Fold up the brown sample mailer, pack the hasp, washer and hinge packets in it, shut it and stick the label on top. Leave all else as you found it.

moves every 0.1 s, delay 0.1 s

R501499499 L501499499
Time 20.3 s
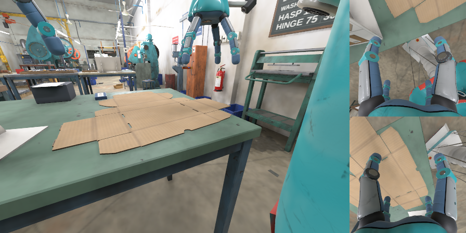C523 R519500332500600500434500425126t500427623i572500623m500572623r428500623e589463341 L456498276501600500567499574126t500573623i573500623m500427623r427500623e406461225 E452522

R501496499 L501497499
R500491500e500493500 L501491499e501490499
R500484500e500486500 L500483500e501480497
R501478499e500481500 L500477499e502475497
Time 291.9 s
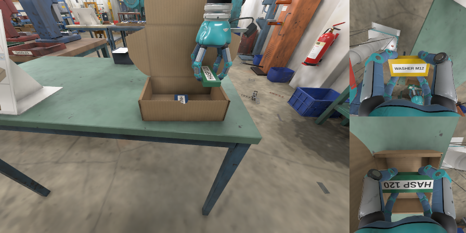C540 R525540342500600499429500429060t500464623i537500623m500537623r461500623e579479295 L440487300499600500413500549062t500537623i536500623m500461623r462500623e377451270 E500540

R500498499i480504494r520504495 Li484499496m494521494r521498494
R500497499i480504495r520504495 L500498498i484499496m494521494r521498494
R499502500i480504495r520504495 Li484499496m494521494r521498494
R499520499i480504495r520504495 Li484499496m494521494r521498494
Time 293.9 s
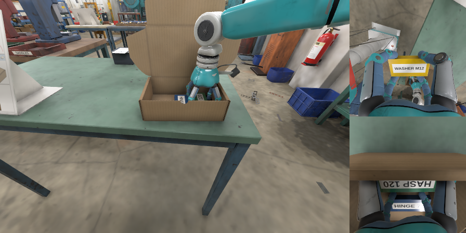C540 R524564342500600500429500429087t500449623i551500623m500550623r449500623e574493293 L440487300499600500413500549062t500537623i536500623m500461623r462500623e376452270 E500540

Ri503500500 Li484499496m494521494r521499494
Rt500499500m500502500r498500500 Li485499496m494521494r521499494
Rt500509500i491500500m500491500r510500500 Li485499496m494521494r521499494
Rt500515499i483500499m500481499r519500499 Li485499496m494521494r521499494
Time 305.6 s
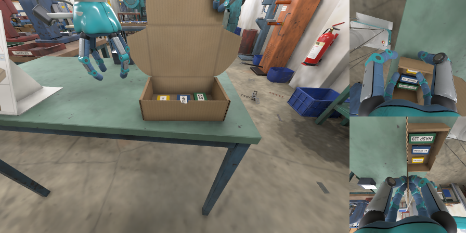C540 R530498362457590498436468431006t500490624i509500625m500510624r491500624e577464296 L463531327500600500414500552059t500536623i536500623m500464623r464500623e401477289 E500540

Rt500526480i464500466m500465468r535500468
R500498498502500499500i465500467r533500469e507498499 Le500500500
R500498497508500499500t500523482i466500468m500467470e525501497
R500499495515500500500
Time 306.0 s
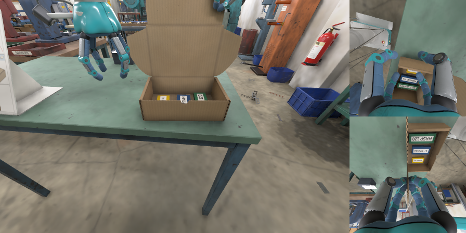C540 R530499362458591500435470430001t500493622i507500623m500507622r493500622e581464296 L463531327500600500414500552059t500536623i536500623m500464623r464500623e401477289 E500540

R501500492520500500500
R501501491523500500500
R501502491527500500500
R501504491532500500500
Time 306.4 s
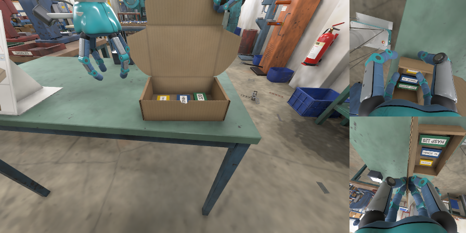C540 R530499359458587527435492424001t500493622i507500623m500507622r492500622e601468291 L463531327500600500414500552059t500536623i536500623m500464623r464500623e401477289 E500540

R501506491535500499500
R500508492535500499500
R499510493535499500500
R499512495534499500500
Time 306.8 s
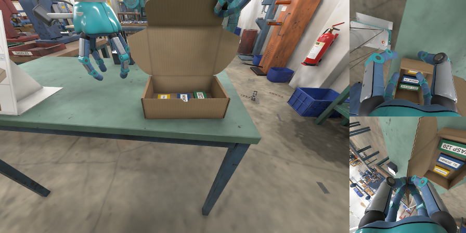C540 R530502356459564565435529430001t500492622i507500623m500507622r492500622e614476283 L463531327500600500414500552059t500536623i536500623m500464623r464500623e401477289 E500540

R499513496533500500500e508553484
R499515497533500499500e502563481
R499516498534500499500
R500516499532501500500
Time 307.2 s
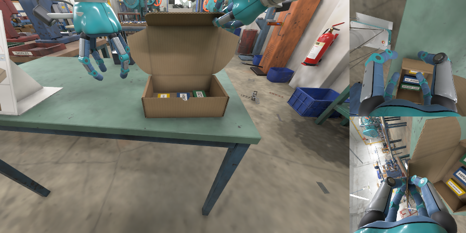C540 R530507355458527587436559451001t500493622i507500623m500507622r492500622e617499275 L463531327500600500414500552059t500536623i536500623m500464623r464500623e401477289 E500540

R500515500529501500500
R499514502526501499500
R499512503521501499500
R500510503517501499500
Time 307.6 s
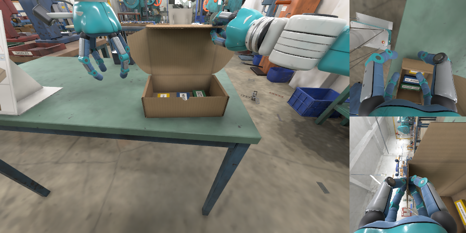C540 R530511355458490590436573478001t500493622i507500623m500507622r492500622e609522264 L463531327500600500414500552059t500536623i536500623m500464623r464500623e401477289 E500540

R500510504515501499500e475532481
R501511505514502499500e478522488
R500512506514502499500e485508500
R500512506515501499500e492496511
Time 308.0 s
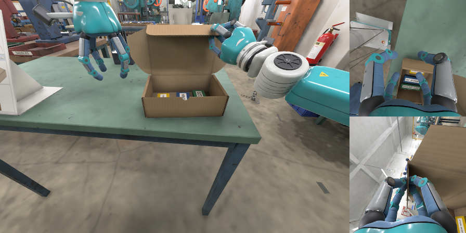C540 R530514357458470586436576496001t500493622i507500623m500507622r492500622e602531259 L463531327500600500414500552059t500536623i536500623m500464623r464500623e401477289 E500540

R500512506516500499500
R499510504512500499500
R499507502506500499500
hold
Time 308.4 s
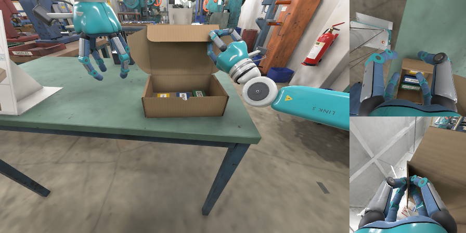C540 R530516359458453578435575511001t500493622i507500623m500507622r492500622e600527265 L463531327500600500414500552059t500536623i536500623m500464623r464500623e401477289 E500540

hold
hold
R499504498 B502500500
R500504495 B505500500
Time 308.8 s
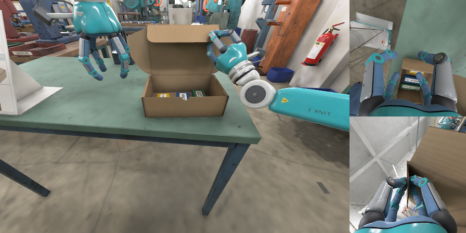C540 R530516359458452577435575512001t500493622i507500623m500507622r492500622e600527265 L463531327500600500414500552059t500536623i536500623m500464623r464500623e401477290 E500540

R500504493 B508500501
R500504491 L499499500 B510500502
R500504488 B512500502
R500504487 L498499499500499500500 B513500503
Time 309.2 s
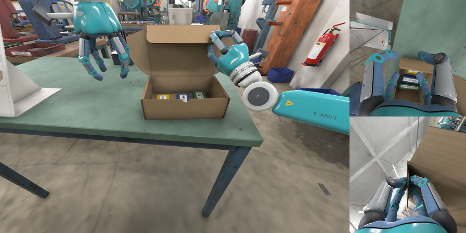C540 R530516355458452577435575511001t500493622i507500623m500507622r492500622e602529262 L463531327500600500414500552059t500536623i536500623m500464623r464500623e401477290 E500540

R500504488 B513500504
R500504489 L498499499 B512500503
R499504490499501499500 B510500502
R501504493 L500499499 B507500502
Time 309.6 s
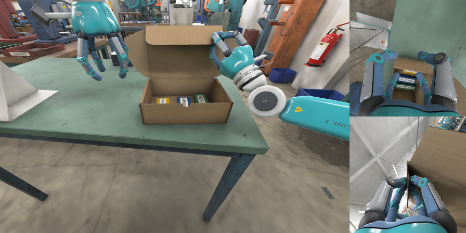C540 R531516349458452577435575512001t500493622i507500623m500507622r492500622e604531258 L462531326500600500414500551059t500536623i536500623m500464623r464500623e400477289 E500540

R501504497 L502499500
hold
R501503499 L501498499
R501504500499502499500
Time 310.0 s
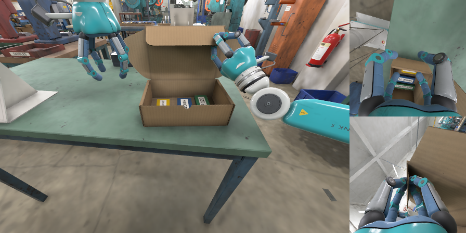C540 R531516348458452577435575512001t500493622i507500623m500507622r492500622e604531257 L463531326500600500414500551059t500536623i536500623m500464623r464500623e400477289 E500540

R501504501 L500499501500501500500
L500499500
hold
hold
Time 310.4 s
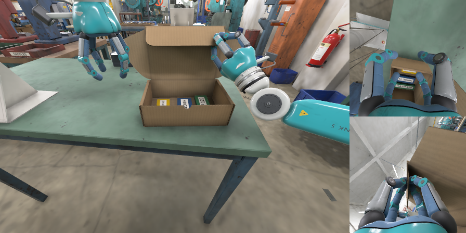C540 R531516348459452578435575512001t500493622i507500623m500507622r492500622e604531257 L463531327500600500414500552059t500536623i536500623m500464623r464500623e401477289 E500540

R500499500500500500500
Rt500517488i472500478m500474480r528500478
R500500501499500499500t500506496i489500494m500490494r511500494
R501500503498500499500t500499500i501500500m500501500r499500500
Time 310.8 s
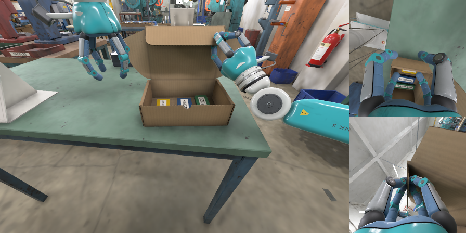C540 R531516348458452577435575512001t500493622i507500623m500507622r492500622e604531257 L463531326500600500415500552059t500536623i536500623m500464623r464500623e401477289 E500540

R502500504498499499500t500498500i502500500m500502500r498500500
R503500506497498500500t500497500i503500500m500503500r497500500
R504501505495497500500t500497499i504500499m500504499r496500499
R504501503494498499500t500497500i506500500m500504500r496500500
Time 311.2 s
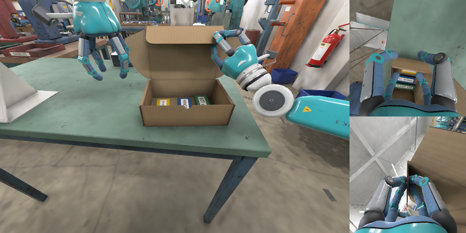C540 R531516350456455578435576507008t500489623i510500623m500510623r489500623e606529258 L463531326500600500415500552059t500536623i536500623m500464623r464500623e401477289 E500540

R506500498493499499500t500487500i513500500m500512500r487500499
R507499491491500500500t500480500i516500501m500516501r481500499
R509499483488501500500t500480499r481500498
R510497477487501500500t500492500i504500500m500505501r491500499e513507473
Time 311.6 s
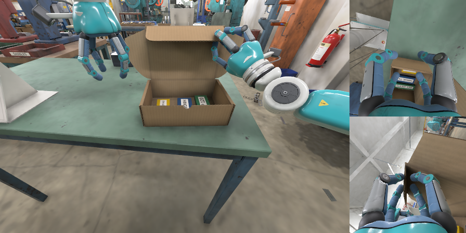C540 R533516347454466582436577496034t500474623i522500623m500521623r474500623e609532251 L463531326500600500414500552059t500536623i536500623m500464623r464500623e401477289 E500540

R511494473489500500500t500497500i507500499m500507500r490500498e523495480
R512493472490500499500t500502501i505500500m500505500r495500499
R512494473490500499500i505500500
R510493476489500500500r502500501
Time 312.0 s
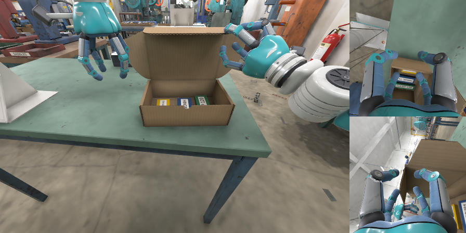C540 R538515336454481587437576483047t500468623i529500623m500529623r463500621e621526244 L463531326500600500414500552059t500536623i536500623m500464623r464500623e401477289 E500540

R509493485488500501500t500501500r506500502
R508494492487501503500r507500502
R509495496485503505500
R511495497482505507500
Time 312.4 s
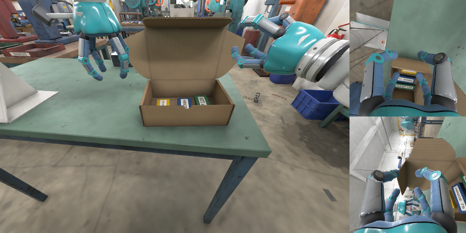C540 R542514330455496589435569470048t500469623i530500623m500530623r467500623e629516247 L463531326500600500414500552059t500536623i536500623m500464623r464500623e401477289 E500540

R512494497478507509500
R513494498475509512500
R514494499472511514500
R514494500468512516500
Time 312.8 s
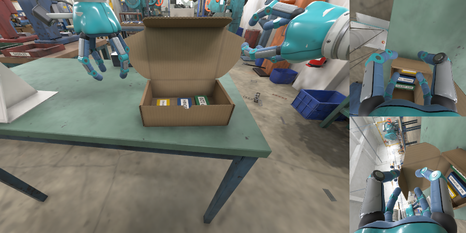C540 R548513329464521591422546458048t500469623i530500623m500530623r469500623e633506252 L463531326500600500415500552059t500536623i536500623m500464623r464500623e401477289 E500540

R515494500465514519500
R516495501462517520500
R516496502460518521500e500472517
R516496502459519522500
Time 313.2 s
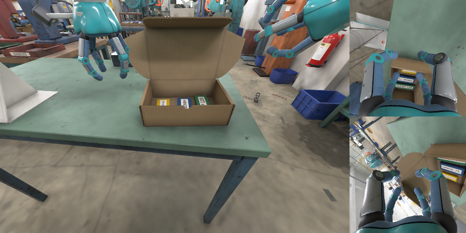C540 R555512330472559576406500466048t500469623i530500623m500530623r469500623e633494260 L463531326500600500414500552059t500536623i536500623m500464623r464500623e401477289 E500540

R516496502459519523500
R515496501460519522500
R515497501462518521500
R514498502465517520500
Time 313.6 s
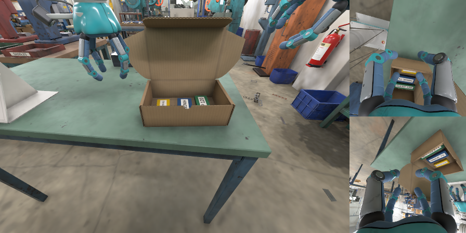C540 R562511330466585540409460507048t500469623i530500623m500530623r469500623e632489264 L463531326500600500414500552059t500536623i536500623m500464623r464500623e401477289 E500540

R514498502469516518500
R514498502472514515500 L498495499500501497500t500495500i496500500m500504500r504500500
R512499501476512513500 L485479497502505482500i495500500m500505500r505500500
R510499501480511511500 L472463495505509466500t500495500i495500500m500505500r505500500
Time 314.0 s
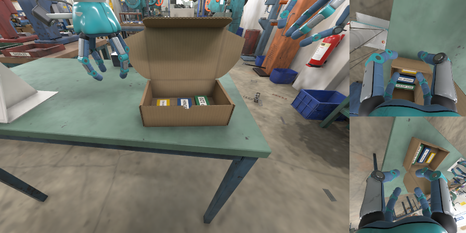C540 R567511331449586510427451547048t500469623i530500623m500530623r469500623e629490267 L463530326505600500416505553056t500534623i535500623m500465623r465500623e394477286 E500540

R507498500485508508500 L470459497506510463500t500497499i496500499m500504499r504500499
R506498500488506506500 L477464502505510467500t500493498i489500497m500510497r511500497
R507499501492505504500 L486474510504507476500t500499500i499500500m500501500r501500500
R504500504495503503500 L491483516503504484500t500501501
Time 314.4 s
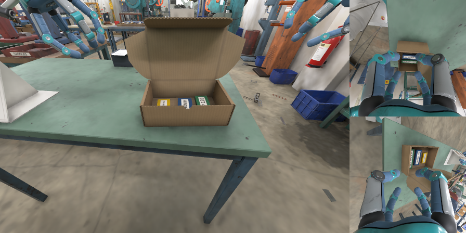C540 R571510331440580498439455566048t500469623i530500623m500530623r469500623e628490268 L453514327553585503435538566042t500528622i527500622m500472622r473500622e376480271 E500540

R495501518 L497492524501502492500
R489503534499500500500 L504498532
R486504543 L509503537t500501500
R486504543 L512505536
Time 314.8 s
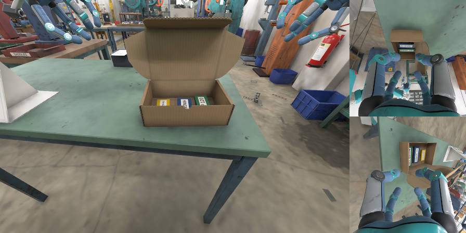C540 R568511342438579496441457568048t500469623i530500623m500530623r469500623e617489278 L453511339562578503441544568047t500530623i530500623m500470623r470500623e383482278 E500540

R485503541 L512504534
R488502533 L510502528
R493501518 L506501515
hold
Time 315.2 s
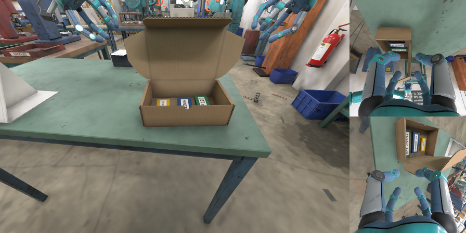C540 R563513358438578496441456568048t500469623i530500623m500530623r469500623e602483289 L457513352562579502441544568047t500531623i530500623m500470623r470500623e395482285 E500540

L500498498
hold
hold
hold
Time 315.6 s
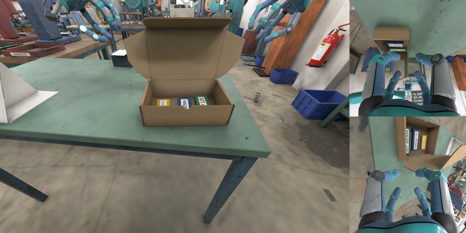C540 R562513359438579497441456568048t500469623i530500623m500530623r469500623e602483289 L457513353562579503441544568047t500531623i530500623m500470623r470500623e395482285 E500540

L500499499
hold
hold
R493506497501501499500t500503500i498500500m500498500r503500500 L505506500501501500500t500497500i498500500m500502500r502500500
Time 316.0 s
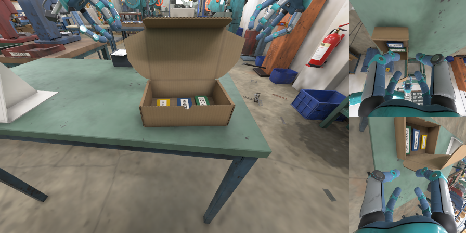C540 R562513359438579497441456568048t500469623i530500623m500530623r469500623e602483289 L457513353562579503441544568047t500531623i530500623m500470623r470500623e395482285 E500540

R486513495503502500500t500504499i495500499m500495499r506500499 L510513500502502500500t500496499i495500499m500505499r505500499
R484517494t500510497i485500495m500485495r515500495 L512517500503502500500t500490497i486500496m500514496r514500496e505507502
R485517494502501500500t500503499i495500499m500496499r505500499 L512517500t500497499i496500499m500504499r504500499
R483519496t500510497i486500495m500486495r515500495 L514518500501501500500t500489497i486500495m500514495r514500495
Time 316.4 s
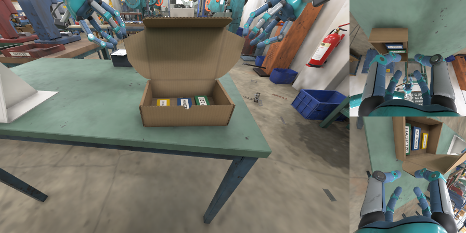C540 R557519357438579500442454568033t500476622i523500621m500523621r478500621e604490286 L461520353562579504442542570034t500524622i523500621m500477621r477500621e397485286 E500540

R483519498t500501502i501500503m500501503r499500503 L516519499t500499502i500500502m500500502r500500502
R485517499i501500503m500500503 L515517500
R489513499t500500502i502500503m500502503r499500503 L511513500t500500501i499500501m500501501r501500501
R494506499t500503501i497500501m500497501r503500501 L506507499t500488494i483500492m500517492r517500492
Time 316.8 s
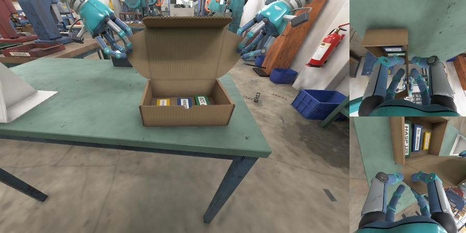C540 R550527356438579501443454568029t500478623i521500623m500521623r480500623e601494286 L468528354562579504443542571028t500522623i520500622m500480622r480500622e402489287 E500540

R498501499t500505500i495500500m500495500r505500500 L502501499t500495500i497500501m500503501r503500501
Rt500505500i495500500m500495500r505500500 Li500500502m500500502r500500502
Rt500505500i495500500m500495500r506500500 Lt500502504i509500505m500496505r491500505
Rt500505500i495500500m500495500r505500500 Lt500498501i506500502m500501502r494500502
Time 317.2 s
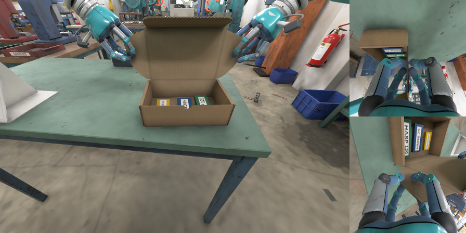C540 R549528357438579501443454568020t500483623i516500623m500516623r485500623e601495286 L469529354562579504443542571017t500516622i515500622m500485622r485500622e402489287 E500540

Rt500505500i495500500m500495500r506500500 Lt500496501m500503501
Rt500505500i495500500m500495500r506500500 Lt500495500m500505500
Rt500505500i494500500m500495500r506500500 Lt500495500m500505500
Rt500505500i494500500m500494500r506500500 Lt500494500m500506500
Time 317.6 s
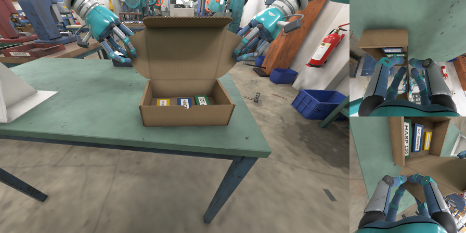C540 R549528356438579501443454568009t500489623i512500624m500511623r490500624e601495286 L469529354562579504443542571011t500512623i519500623m500488623r481500623e402489287 E500540

Rt500500499i499500499m500494500r501500499 Lt500495500m500506500
Rt500506496i490500494m500491495r511500494 Lt500497499i496500499m500504498r503500499
Rt500517489i476500483m500478484r525500482 Lt500488492i481500491m500519488r519500491
Rt500525482i466500471m500468470r535500469 Lt500479484i469500480m500531474r531500480
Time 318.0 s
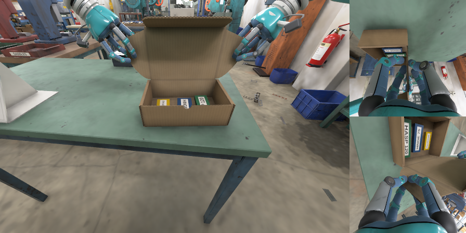C540 R549528356438579501443454568005t500490623i510500623m500508624r492500624e601495286 L469529354562579504443541571005t500509624i518500623m500491624r482500623e402489287 E500540

R500498499500501500500t500526481i465500468m500466468r536500466 L500499498500499500500t500475479i468500474m500535467r533500474
R500498496500506500500t500524481i466500469m500467469 L500498496500494500500i475500480r524500481
R500498493500513500500 L501498494500487500500t500477482m500533469
R499498490500522500500r535500467e528510481 L503498490501478500500
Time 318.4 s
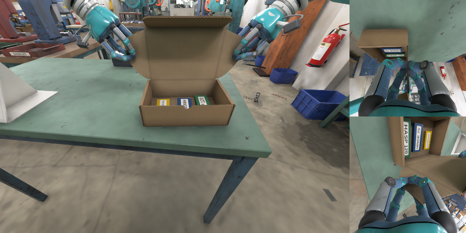C540 R549528356439579505447454571001t500493622i508500622m500507623r493500623e605497283 L469529353561579507439542567000t500506622i509500619m500493622r491500619e399490285 E500540

R497497487500530500500t500523482 L505498487501471500500t500478482
R495497485501533501500 L507498484501467499500
R494497485501535502500 L509499484500466498500e488510489
R492497486501535502500 L509499485500465498500e498519492
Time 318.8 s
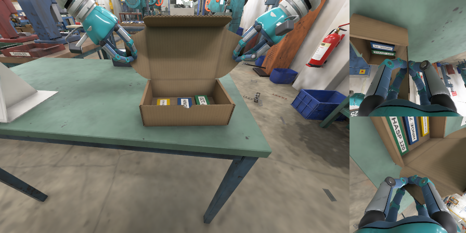C540 R548529351446579530482454587000t500493622i508500623m500507622r493500623e617501274 L471529348552579533416541535001t500507622i509500619m500493622r491500619e390491280 E500540

R491497488501534502500 L508499487501465498500
R491497490500533502500 L508498489501466498500
R490497492500532503500 L509499492500467498500i477500482r523500482
R489497494500532503500 L510499495500467498500
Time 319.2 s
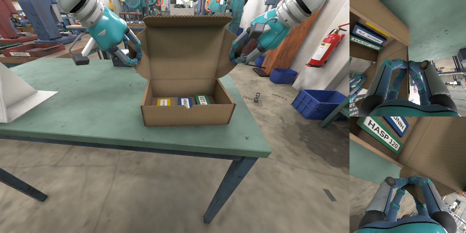C540 R544529346465577553526454585000t500493622i508500623m500507622r493500623e615505273 L474529344533577554411544491001t500507622i508500619m500493623r491500619e395498281 E500540

R489497495500533502500 L512499496499467498500
R488497495500532502500 L513498497499468499500
R488497495500530502500 L512499497500469499500
R490497495501526501500 L511499496502474500500
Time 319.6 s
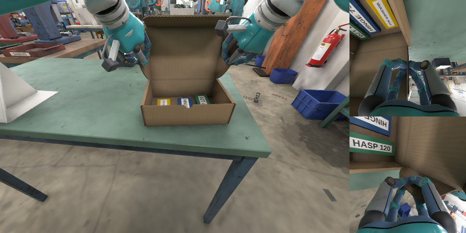C540 R539529345489577563562456565000t500493622i508500623m500507622r493500623e603511277 L480529343507578562425545452001t500507622i508500619m500493623r492500619e410502286 E500540

R492497495502521499500 L508500495504481501500
R495499493505515499500 L504501493507488501500
R498502492509509500500 L502504490510493501500
R500505490513505500500 L500508489512496501500
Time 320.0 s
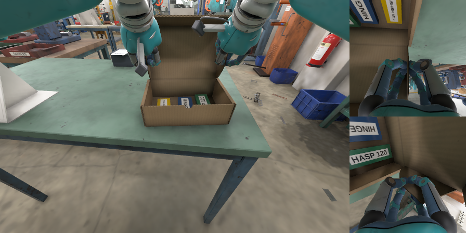C540 R536529343506573568576453545000t500493622i508500623m500507622r493500623e595514278 L483530340492573568438550439001t500507622i508500619m500493623r492500619e418505286 E500540

R502507489515503500500 L500510489514497500500
R502508489516502501500t500522484m500467469 L499511489515498500500
R502509489516502501500e510513485 L499511489516499500500
R502509490516501500500 L499512490516499500500
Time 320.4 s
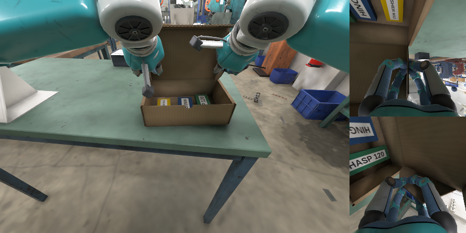C540 R536533339507557582578445531000t500493622i508500623m500507622r493500623e599520272 L483533337489557582440562449001t500507622i508500619m500493623r492500619e417510283 E500540

R502509491516500500500 L498513491515499501500i478500483m500534468
R502509492515500500500 L498512491514500501500
R502509493514500499500 L498511492512501501500
R502509494513499499500 L497512493511501502500
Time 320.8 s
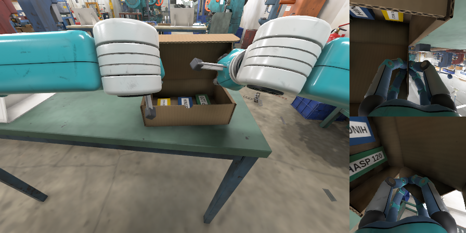C540 R536537336507538592578440519000t500493622i508500623m500507622r493500623e601525266 L483537334490537592439571464001t500507622i508500619m500493623r492500619e416515280 E500540

R502508494512498498500 L497512494511501503500
R503508495511498498500 L498511495511502503500
R502508496510497498500e506502493 L498510496510503503500
R501505497507498498500 L498508497506502502500
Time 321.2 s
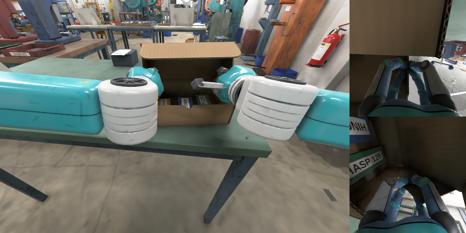C540 R537541334504522597576436511000t500493622i508500623m500507622r493500623e604527262 L483541332492521597436574478001t500507622i508500619m500493623r492500619e415518278 E500540

R500501498503499499500
L499502499500500501500
hold
hold
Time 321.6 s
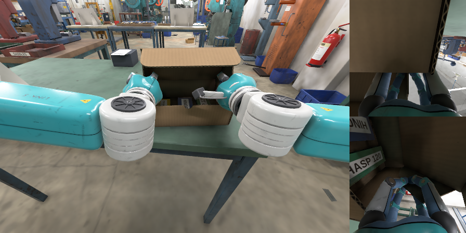C540 R537542334503518598575434510000t500493622i508500623m500507622r493500623e604527262 L482542332493517598435574482001t500507622i508500619m500493623r492500619e415518277 E500540

L499501499
Lm500534467
R500497499
hold
